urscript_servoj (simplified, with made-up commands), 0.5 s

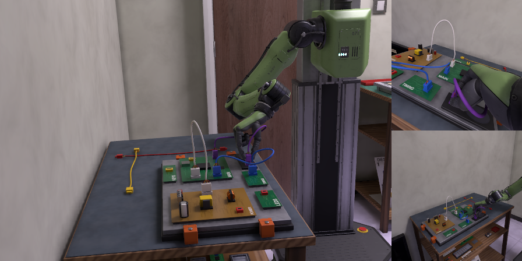R joints 0 43 121 -99 99, 457 -427 844, 38 -4 -92, 11 -99 9, 3, tips 17 34 124, 17 59 125, 6 45 62, -11 43 56. Torso joints 627. Base. Camera 1671 -613 1271, -96 3 -27, 4 100 -5
servoj([0.0025, 0.7427, 2.1091, -1.7326, 1.7249])
rq_move(248)
set_thumb([0.017, 0.034, 0.124])
set_index([0.017, 0.059, 0.125])
set_middle([0.006, 0.045, 0.062])
set_ring([-0.011, 0.043, 0.056])
set_torso([0.627])
set_base([0.000, 0.000, 0.0000])

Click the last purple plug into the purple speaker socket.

servoj([0.0155, 0.7285, 2.0916, -1.7515, 1.7516])
rq_move(255)
set_thumb([0.018, 0.059, 0.114])
set_index([0.020, 0.034, 0.115])
set_middle([0.006, 0.045, 0.063])
set_ring([-0.011, 0.042, 0.056])
set_base([0.000, 0.000, -0.0001])
